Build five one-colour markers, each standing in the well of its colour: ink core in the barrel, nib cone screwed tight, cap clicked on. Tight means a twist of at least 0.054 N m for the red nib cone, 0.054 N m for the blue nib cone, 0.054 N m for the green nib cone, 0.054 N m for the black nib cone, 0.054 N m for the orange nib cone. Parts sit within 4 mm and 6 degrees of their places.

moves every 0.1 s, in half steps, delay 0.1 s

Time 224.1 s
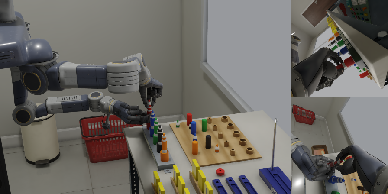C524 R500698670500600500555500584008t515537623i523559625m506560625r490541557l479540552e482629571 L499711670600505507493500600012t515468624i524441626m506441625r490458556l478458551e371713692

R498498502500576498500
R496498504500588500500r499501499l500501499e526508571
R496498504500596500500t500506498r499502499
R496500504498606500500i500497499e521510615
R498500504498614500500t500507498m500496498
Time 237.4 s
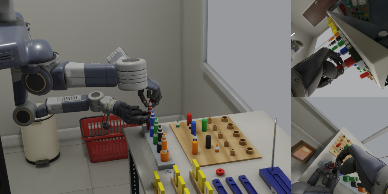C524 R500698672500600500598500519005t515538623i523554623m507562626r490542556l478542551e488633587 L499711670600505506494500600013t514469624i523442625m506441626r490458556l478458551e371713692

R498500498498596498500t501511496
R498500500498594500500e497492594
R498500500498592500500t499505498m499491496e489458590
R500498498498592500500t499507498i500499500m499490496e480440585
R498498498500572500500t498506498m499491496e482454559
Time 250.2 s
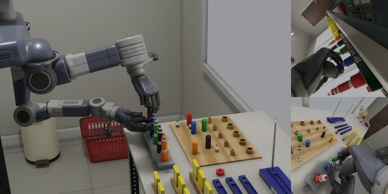C524 R503697655505600499552497415007t514535624i523558625m506556625r490543556l478542551e488621607 L502711655600505507493500600012t515466624i524439625m507439625r490457556l478459551e374712688

R500500502500474506500t500498500i500502500m500503500e498486488
R498500500500458502500t500497500i500503500m500504500
R496498500500430500500t500497500i500503500m500504500
R496498500502406500500e490472432
R496498498502396500500m500504500r500498502l500499502
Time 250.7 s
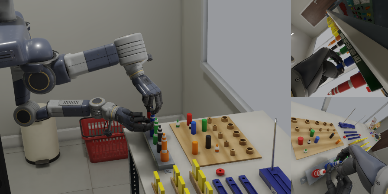C524 R503697656500600499579500439014t513532624i524562625m506560625r490543556l478542551e487618601 L502711655600505507493500600012t516466624i523439625m507439625r490457556l478459551e374711688

R494500496500396500500t501499500i500501500r500498504l500498504e485514388
R496500496500400500500i500501500r500497505l501498505e480548377
R498498498500404500500r500499506l500499502e470556381
R500496498500412500500t501499500i500501500l501498503
R500498498502422500500r500501503l501499503
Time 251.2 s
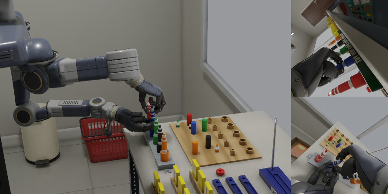C524 R502697655500600499595501532018t514531624i524564625m506564625r490540561l478540555e481622572 L502711655600505507493500600012t516467624i523439625m507439625r490457556l478459551e374712688

R500498500502428500500r500500502e470508449
R500500500500434500500r500500502
R500498500500438500500l500500501
R502498500500440500500l500500501
R502498500500438500500l500500501
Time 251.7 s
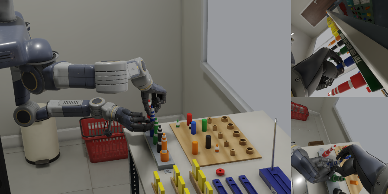C524 R503697655500600499554501584019t515530624i524564625m506564625r490540565l479539558e474624559 L502711655600505507493500600012t516467624i523439625m507439625r490457556l478459551e374712688

R498500500500434500500
R498500500502432500500
R498500500500424500500e519560525
R498498502500410500500 Lt501482494
R500498504500398500500e540530571
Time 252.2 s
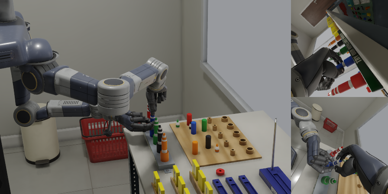C524 R504697655500600500493500600019t515530624i524564625m506564625r490541566l479539559e476640560 L502711655600505507493500600012t516467624i523439625m507439625r490457556l478459551e374711688

R500500502500394500500
R498498502500394498500e541500597
R494500504500394498500
R494498502498410498500
R496498502498452500500e514488556
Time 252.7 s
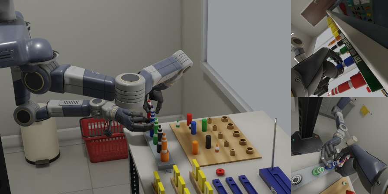C524 R504697655500600501412499548019t515530624i524564625m506564625r490541566l479539559e487644583 L502711655600505507493500600012t515467624i523439625m507439625r490457556l478459551e374711688

hold
hold
hold
hold
hold
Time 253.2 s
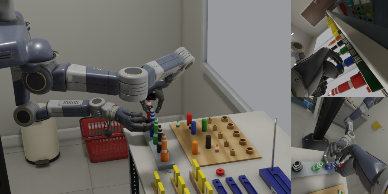C524 R504697656499600500404499529019t515530624i524564625m506564625r490541566l479539559e488642589 L502711655600505507493500600012t515467624i523440625m507439625r490457556l478459551e374712688

R498500500
R498502500500500498500
hold
hold
hold
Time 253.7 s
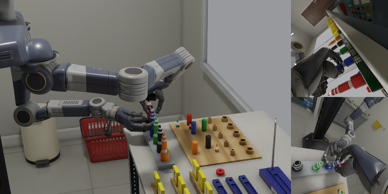C524 R504697656500600500404500529019t515530624i524564625m506564625r490541566l479539559e488642589 L502711655600505507493500600012t515467624i523440625m507439625r490457556l478459551e374712688

R498498500500502500500t500503500i500496500m500496500
R498496502500504500500 Li499509497m499508497
R498498502500508500500i500496500m501496500
R498498500500514500500t500502501i500495500m501496500
R498498498500524500500t500502501i500496500
R498498500500536500500t500503500i500499500
